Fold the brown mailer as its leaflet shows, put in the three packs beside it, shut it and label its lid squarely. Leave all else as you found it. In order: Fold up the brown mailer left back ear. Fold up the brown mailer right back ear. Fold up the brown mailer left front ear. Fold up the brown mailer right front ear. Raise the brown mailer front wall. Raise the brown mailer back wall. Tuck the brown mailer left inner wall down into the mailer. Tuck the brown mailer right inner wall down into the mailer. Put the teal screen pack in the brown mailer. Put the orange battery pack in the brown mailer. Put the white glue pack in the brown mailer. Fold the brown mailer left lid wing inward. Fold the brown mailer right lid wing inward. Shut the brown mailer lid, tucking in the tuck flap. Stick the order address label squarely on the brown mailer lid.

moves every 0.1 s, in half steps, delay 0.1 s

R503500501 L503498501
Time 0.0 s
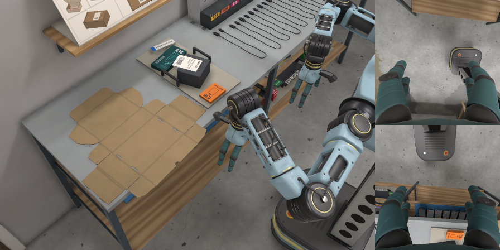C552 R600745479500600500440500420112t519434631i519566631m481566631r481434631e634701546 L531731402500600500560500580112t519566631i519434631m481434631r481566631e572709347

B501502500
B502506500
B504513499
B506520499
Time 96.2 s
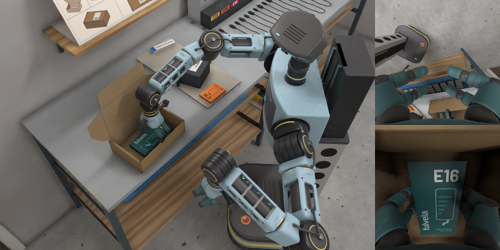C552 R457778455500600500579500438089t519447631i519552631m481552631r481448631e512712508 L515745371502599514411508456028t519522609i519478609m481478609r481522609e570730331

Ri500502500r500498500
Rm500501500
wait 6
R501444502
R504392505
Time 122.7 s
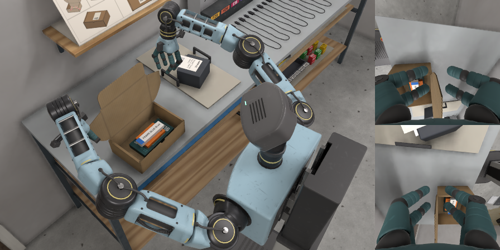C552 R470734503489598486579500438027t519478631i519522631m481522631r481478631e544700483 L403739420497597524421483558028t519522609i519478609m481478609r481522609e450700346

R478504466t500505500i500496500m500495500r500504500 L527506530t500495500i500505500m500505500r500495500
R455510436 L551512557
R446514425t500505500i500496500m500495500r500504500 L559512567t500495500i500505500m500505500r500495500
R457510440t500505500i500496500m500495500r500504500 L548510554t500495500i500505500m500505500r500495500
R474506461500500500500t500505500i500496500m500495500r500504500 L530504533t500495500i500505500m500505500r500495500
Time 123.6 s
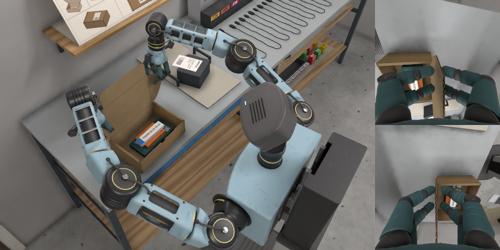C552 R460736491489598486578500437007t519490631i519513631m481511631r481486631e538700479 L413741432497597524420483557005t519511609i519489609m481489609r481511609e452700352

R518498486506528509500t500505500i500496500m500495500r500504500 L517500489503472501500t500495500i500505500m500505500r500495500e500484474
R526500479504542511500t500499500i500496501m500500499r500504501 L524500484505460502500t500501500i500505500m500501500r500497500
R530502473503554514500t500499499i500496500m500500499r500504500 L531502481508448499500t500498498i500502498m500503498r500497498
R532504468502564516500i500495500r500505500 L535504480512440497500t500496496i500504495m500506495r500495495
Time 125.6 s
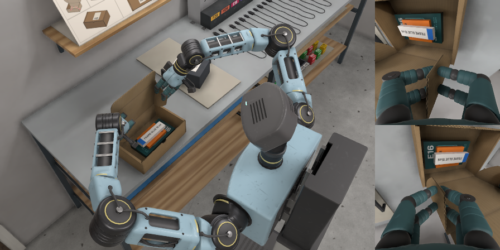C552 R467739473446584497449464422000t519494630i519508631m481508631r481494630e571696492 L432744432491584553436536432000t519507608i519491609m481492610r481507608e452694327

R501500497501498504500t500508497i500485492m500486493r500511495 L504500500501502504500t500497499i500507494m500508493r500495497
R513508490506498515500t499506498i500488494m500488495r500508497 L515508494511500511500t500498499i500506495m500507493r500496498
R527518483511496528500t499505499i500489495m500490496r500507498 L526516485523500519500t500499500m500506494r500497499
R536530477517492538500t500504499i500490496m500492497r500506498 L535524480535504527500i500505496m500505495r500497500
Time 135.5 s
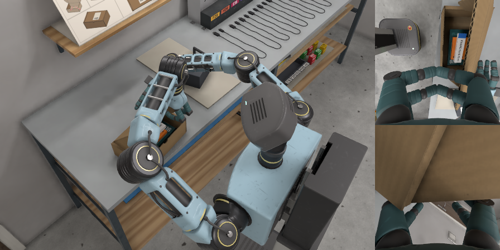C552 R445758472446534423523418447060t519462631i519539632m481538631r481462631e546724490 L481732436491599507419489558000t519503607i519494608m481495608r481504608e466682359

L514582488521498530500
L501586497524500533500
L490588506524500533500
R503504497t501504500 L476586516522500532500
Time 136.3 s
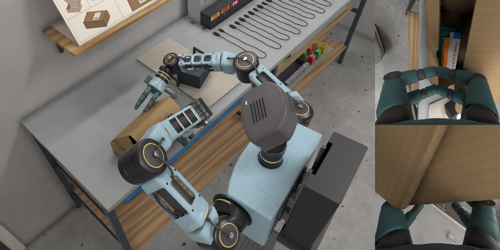C552 R445758472445534423525419447063t518461631i519540631m481535631r481466631e546724490 L476757439456584531432446549000t519503607i519494608m481494608r481504608e469680360

R510502492510494513500i500494500m500498500r500502500 L491542504498500494500
R510502492513492516500t500501500i500495500m500501500r500499500 L504532494487500479500
R510504492513492516500i500496500m500502500r500498500 L511526489480500471500
R510504492513492516500t500499500 L514520488475500465500
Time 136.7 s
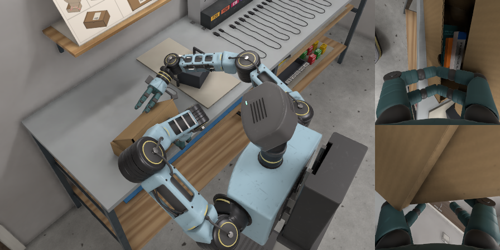C552 R446758471445534423533425443062t518461631i519540631m481533631r481467631e548724491 L476763440462588527428453551000t519503607i519494608m481494608r481504608e466684362

R510504494510492515500i500497500m500502500r500498500 L519516484474500461500
R510504494510492515500i500498500m500502500r500498500 L521514483473498459500
R510504494510492515500 L522512485473498459500
R510504494512492514500 L518512486473500459500
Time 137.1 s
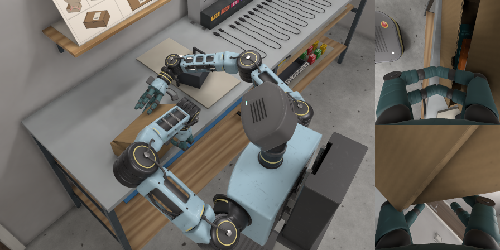C552 R447758471445534423540430441063t518460631i519539631m481535631r481465631e549724491 L479766437479597515421475556000t519503607i519494608m481494608r481504608e463688362

R509504494510492515500m500501500r500499500 L516510487474500461500
Ri500498500 L512506491480500471500
Rt500501500m500499500r500501500
Ri500497500 L501500497
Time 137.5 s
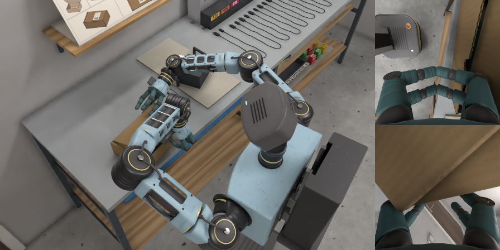C552 R448759470446534423547436439063t518460631i519539631m481536631r481465631e550725492 L482768435499600501418499558000t519503607i519494608m481494608r481504608e459695364

Rt500502500i500496500m500497500r500503500
Rm500498500r500502500
R504502499503500501500i500497500m500499500r500501500 L501496497i500515487r500486487
Rt500501500i500498500m500501500r500499500 L504478488499500498500t500496495i500509491m500509491r500492491
L503454475t500507500i500498498m500497498r500504498
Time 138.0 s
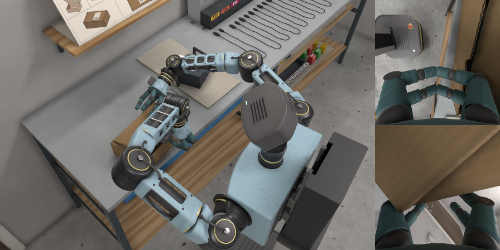C552 R448759470446534423547437438062t518461631i519538631m481534631r481466631e550724492 L483768435499600500419499558000t519503607i519493608m481494608r481504608e459695363

L491422467t500512501i500490501m500489501r500513501e499466460
L473402470t500511502i500489502m500489502r500514502e501464454
Rm500501500r500499500 L454404493t500509502m500491502r500510502
L436418523
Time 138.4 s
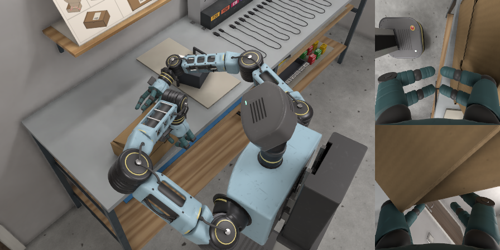C552 R448759470446534423547437438062t518461631i519539631m481534631r481466631e550724492 L481757431500600501419499558010t519513608i519487608m481486608r481513608e459690358

Ri500498500 L418448552
L408476565
L417510557
Rm500502500r500498500 L437536542501502502500
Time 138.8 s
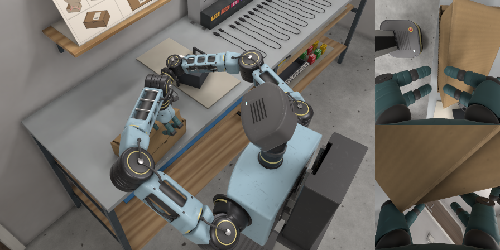C552 R448759470446534423547437438062t518461631i519540631m481535631r481465631e551724492 L466747439501600500419501558019t519518609i519483609m481482609r481518609e461692363

R503498497i500498500m500503500r500497500 L471558518
R501496497t500498500i500500499m500505500r500495500e494494496 L498570501
R501496497500502500500i500501500m500505500r500495500 L512574491
Rt500498500i500502500 L513570490
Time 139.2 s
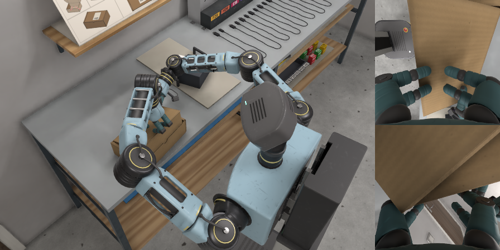C552 R448759470446534423547437438063t518460631i519539631m481538631r481462631e551724492 L461756442500600500419500559019t519518609i519483609m481482609r481518609e459698366

L508550493i500499501
hold
hold
Li500498501m500499501
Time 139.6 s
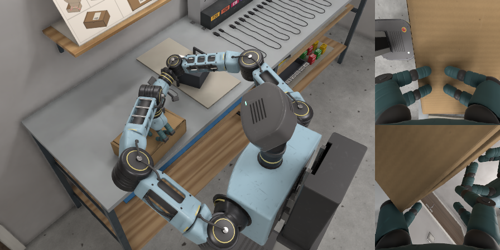C552 R448759470445534424546437438065t518459631i519541631m481541631r481459631e551723492 L462764442500600500419500559019t519518609i519483609m481483609r481518609e458700365

hold
R501498502 L501502497
R500490515499500498500 L501508497
R497484531501498497500 L501516497
R503478533512486504500 L501516497
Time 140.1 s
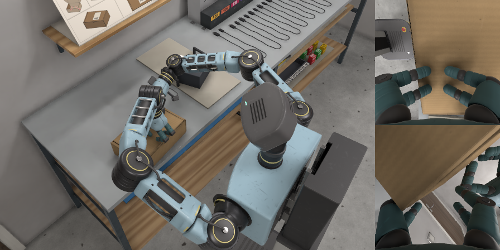C552 R448758472445534424546436438065t518459631i519541631m481541631r481459631e550723492 L462765442500600500419500559020t519518609i519482609m481482609r481518609e458700365

R508476525528470510500 L500502496
R519474514541456516500 L493460488i500501500
R526474507549450519500 L487420477e504464479
R535476501549446519500 L478410468
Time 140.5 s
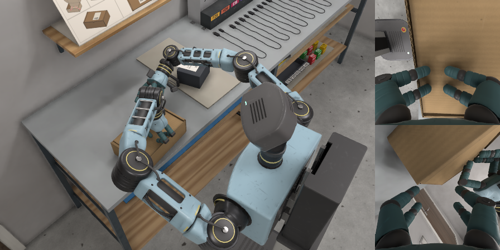C552 R449754477457544421561450438066t518459631i519541631m481541631r481459631e542721487 L462763441500600500419500559020t519518609i519482609m481482609r481518609e458698364

R536476499546448518500 L478428461
R527484498532462511500 L482460471
R514492497517480506500
hold
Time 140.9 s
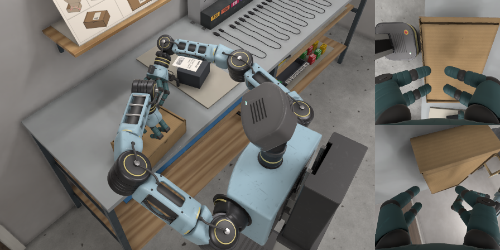C552 R455751477473559424580470448066t518459631i519541631m481541631r481459631e538716484 L458751435500600501419500559020t519518609i519482609m481482609r481518609e457694358

hold
hold
hold
hold
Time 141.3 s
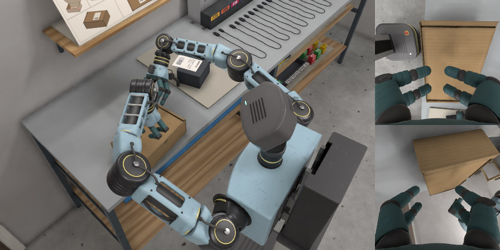C552 R455751477474560425581471449066t518459631i519541631m481541631r481459631e538716484 L458751436500600500419500559020t519518609i519482609m481482609r481518609e458694359

R505498496
hold
R505498496
hold
hold
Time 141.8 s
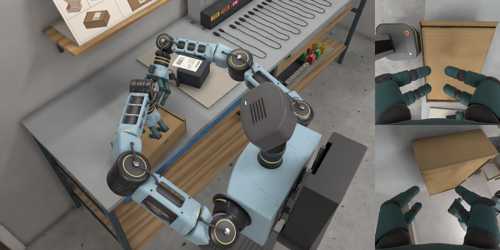C552 R455751477474560425581471449066t518459631i519541631m481541631r481459631e539716484 L458751436500600500419500559020t519518609i519482609m481482609r481518609e458694359

hold
Lt500505507i500494507m500495507r500505507
Lt500519518i500480518m500480518r500520518
Lt500535521i500463521m500463521r500537521
Lt500539513i500463515m500463515r500537515
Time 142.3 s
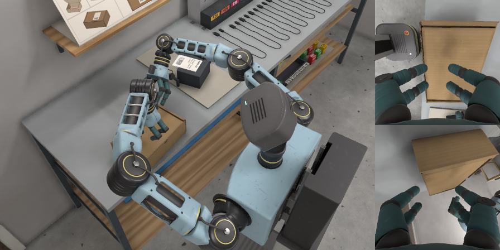C552 R455751477474560425581471449066t518459631i519541631m481541631r481459631e539716484 L458751436500600500419500559058t519538627i519464626m481464626r481536626e458694359

Lt500525504i500470505m500470505r500530505
Lt500512500
Lt500505499
hold
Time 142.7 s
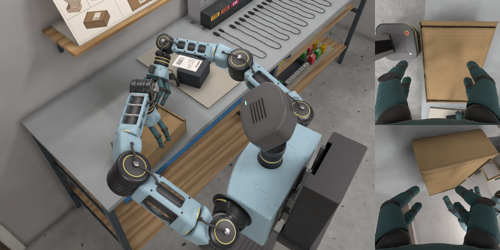C552 R455751477474560425581471449066t518459631i519541631m481541631r481459631e539716484 L458751436500600500419500559112t519564632i519436631m481435631r481565631e458694359

R505498496504496500500t500506500i500494500m500494500r500506500 L499498492503502501500t500495500i500506500m500506500r500493500
R516492496517480506500t500512500i500488500m500488500r500512500 L482490466517512506500t500488500i500512500m500512500r500487500
R529486497532460511500t500512500i500488500m500488500r500512500 L465482434534526510500t500488500i500512500m500511500r500488500
R539480495545444514500t500512500i500488500m500488500r500512500 L453476409548536513500t500489500i500511500m500510500r500489500
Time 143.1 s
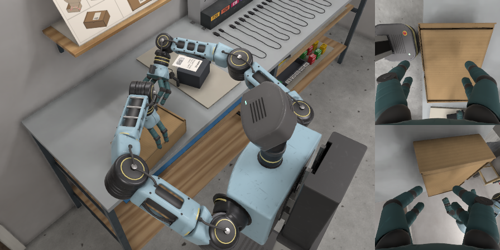C552 R457751477477564426584475452050t518467631i519534631m481534631r481466631e539715484 L456751433498600505421496562098t519557631i519442631m481442632r481557631e457693356

R543476494549438515500t500512500i500488500m500488500r500512500 L449476400553540513500t500489500i500511500m500510500r500489500
R543478496550436517500t500503500i500497500m500497500r500503500 L448476402553542515500t500489500i500511500m500510500r500488500
R543480500549436515500t500507498i500488497m500489497r500511497 L449478404553540515500t500490500i500511500m500510500r500489500
R543480500549438515500t500504500i500495500m500495500r500505500e521444494 L448478407553540515500t500496500i500504500m500510500r500496500
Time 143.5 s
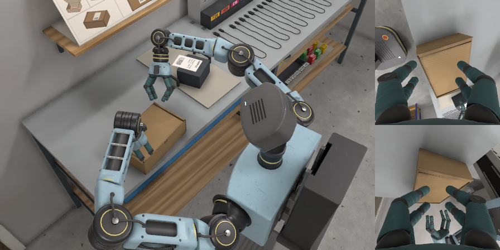C552 R465747477496583445599496486028t518478631i519522631m481522631r481478631e539706482 L446746416495591541442464573068t519542631i519457631m481455632r481542631e451701317

R545480499549438515500i500496500 L447480405553538515500t500497500i500504500m500503500r500496500
R545480499549438515500t500504499i500493498m500493498r500507498 L447482405553538515500i500504500m500504500
R545480499549436515500t500513495i500479492m500480492r500520492 L448486409553536515500t500497500r500495500
R545480499549436515500t500499501i500501501m500501501r500499501 L456490423546530514500t500491499i500513499m500513499r500486499
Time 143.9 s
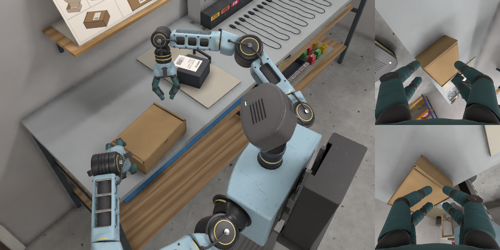C552 R471745478503595468598503519015t518484630i519515630m481515630r481485629e544698482 L438743402500576565460440569062t519539631i519461631m481460632r481539631e456713296

R543482500547438516500t500495502 L465494441535522512500t500497499i500504499m500503499r500496499
R537484500539450512500 L480496467520514507500t500502500i500498500m500499500r500503500
R529488501528464510500 L492498486m500495500
R518494501515480505500 L499500498503502501500
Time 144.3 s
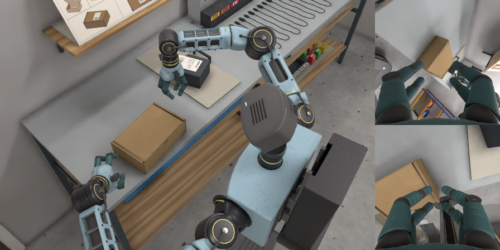C552 R478742478501600497585501553019t518482631i519517631m481517631r481483631e554690483 L432741393506561579473425560057t519537631i519464631m481463631r481536631e465722283

Ri500501500
hold
hold
hold
hold
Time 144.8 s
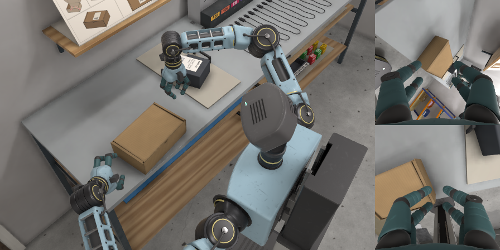C552 R479742478500600500583500556020t518482631i519518631m481518631r481482631e556690483 L432742393505561579473424560059t519538631i519462631m481462631r481538631e466722283

hold
R503500503 L504498500
hold
hold
L503498501
R503498501
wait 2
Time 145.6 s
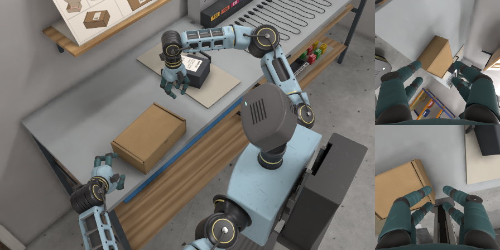C552 R479742479500600500583500556020t518482631i519518631m481518631r481482631e556690484 L432742393505561579473424560059t519538631i519462631m481462631r481538631e466722283

B501499496
B504499488
B507498478
B510497469
B512495460
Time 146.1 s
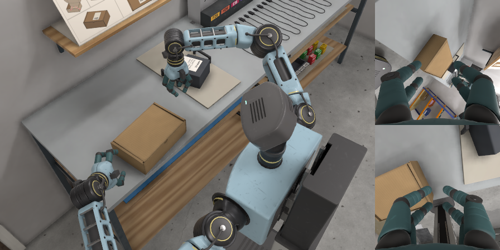C552 R482741482500600500584500554020t518482631i519518631m481518631r481482631e558690485 L432741398508561579475424560059t519538631i519462631m481462631r481538631e462722288

B515494451
B518493443
B520493436
B521492430
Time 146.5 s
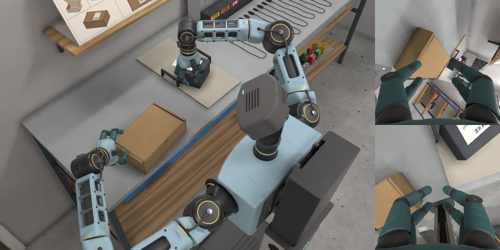C552 R494741497500600500591500542020t518482631i519518631m481518631r481482631e570690490 L433742421519561577483424563059t519538631i519462631m481462631r481538631e448722307

B523491425
B524490421
B525490417
B526490415
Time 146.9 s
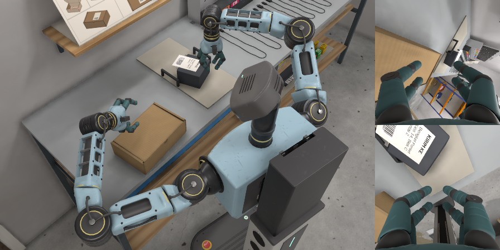C552 R517741517500600500598500522020t518482631i519518631m481518631r481482631e590690493 L441742455535561572497424565059t519538631i519462631m481462631r481538631e432722341

B526490414
B526489415
B525489416
B525490419
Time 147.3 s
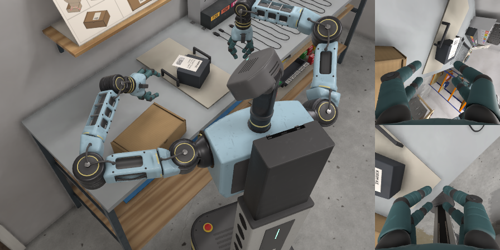C552 R552742535500600500600500494020t518482631i519518631m481518631r481482631e618690492 L462742496553561559515424564059t519538631i519462631m481462631r481538631e421722394

B524491422
B522491427
L501498497 B520492432
B519493439
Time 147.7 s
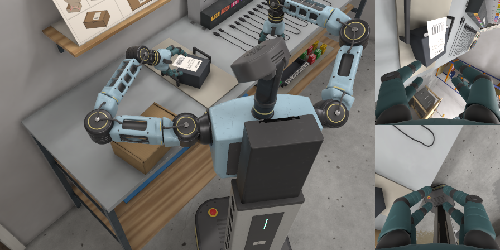C552 R579742542500600500597500475020t518482631i519518631m481518631r481482631e633690487 L484742521563561548527425560059t519538631i519462631m481462631r481538631e423722424

B517494446
B514495454
B511496463
B508497472
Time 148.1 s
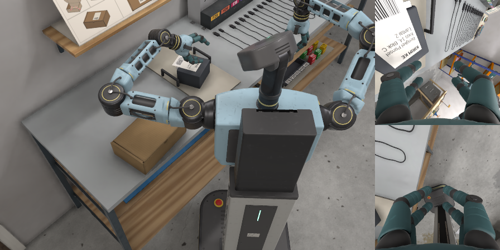C552 R604742543500600500591500458020t518482631i519518631m481518631r481482631e649690479 L507742539571561536537425554059t519538631i519462631m481462631r481538631e430722456

B506498482
B503499491
hold
R499500498
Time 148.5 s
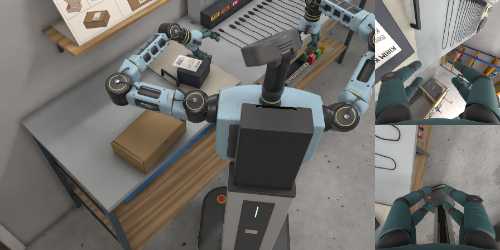C552 R611742542500600500589500454020t518482631i519518631m481518631r481482631e651690477 L513742543572561533540425552059t519538631i519462631m481462631r481538631e432722462

hold
hold
hold
L468506500512512487500t500491500i500509500m500509500r500491500
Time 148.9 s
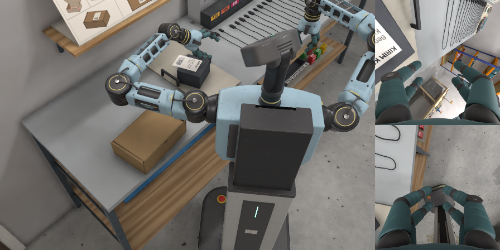C552 R611742542500600500589500454020t518482631i519518631m481518631r481482631e651690477 L513742543572561533540424552059t519538631i519462631m481462631r481538631e432722462

L432512501525524475500t500488500i500512500m500512500r500488500
L401514505532534466500t500488500i500512500m500512500r500488500
L390510510534538467500t500497499i500505499m500505499r500495499
L388506517531542475500t500489497i500517495m500517495r500483495
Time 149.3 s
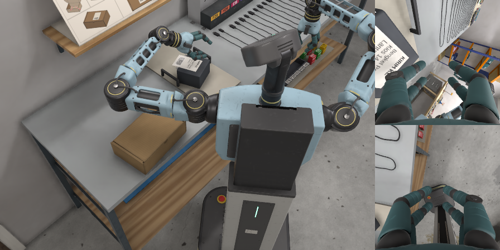C552 R611742542500600500589500454020t518482631i519518631m481518631r481482631e651690477 L502743543584546528535414537036t519526631i519473631m481473631r481527631e431725455

L388504521526546485500t500496499i500506499m500505499r500494499
L389508525520548496500t500490498i500515496m500514496r500485496
L391514524516550507500t500503502i500495502m500496502r500505502
L402532520516552517500
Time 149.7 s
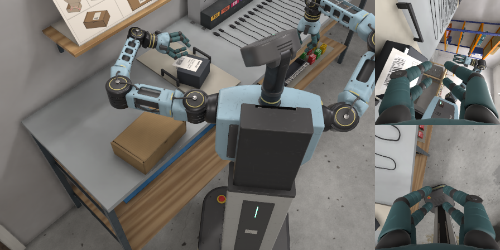C552 R611742542500600500589500454020t518482631i519518631m481518631r481482631e651690477 L485744547593535513532407517020t519519629i519483629m481482629r481517629e432724462

L419548513515552526500e560484618
L447554506513542527500t500502500m500496501
L470546501511532522500
L488530496
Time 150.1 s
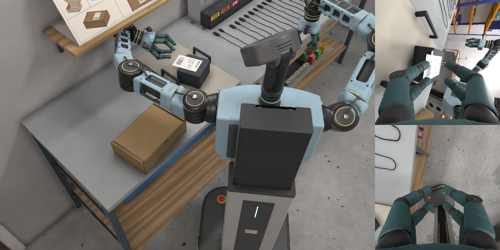C552 R611742543500600500589500454020t518482631i519518631m481518631r481482631e651690477 L468752549588546489546411496029t519523631i519477631m481478631r481523631e442722483

hold
L500504496500502504500
hold
hold
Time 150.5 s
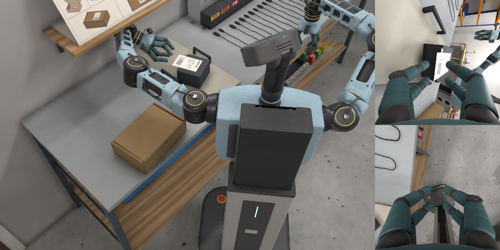C552 R611742542500600500589500454020t518482631i519518631m481518631r481482631e651690477 L467756549586550485549413491030t519523631i519477631m481477631r481523631e443722484

L527518487501502502500t500495500i500505500m500504500r500495500
L549536478501504502500
L554536474500504500500t500495500i500505500m500505500r500495500
L545520478t500495500i500505500m500504500r500495500
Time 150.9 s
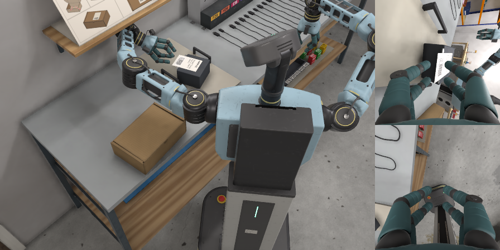C552 R611742542500600500589500454020t518482631i519518631m481518631r481482631e651690477 L472759547585550484549414491022t519519631i519481631m481480631r481519631e441723481

L527506487t500495500i500505500m500504500r500495500
Lt500495500i500505500m500504500r500495500
Lt500495500i500505500m500504500r500495500
Lt500495500i500505500m500504500r500495500
